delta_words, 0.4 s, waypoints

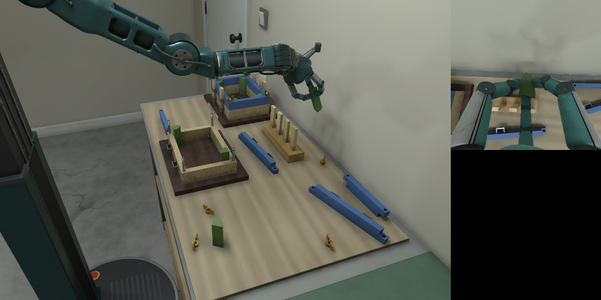R 279 462 1011, 58 78 23, -6 32 -95, 17, tips 0 -16 151, 17 10 152, -13 7 150. Base. Camera 709, -1 56 83, 100 2 0

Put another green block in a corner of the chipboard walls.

R left 21 down 13 near 33 tipnear 18 ccw 12 tipright 12 close 15t502524485i467476471m524491485
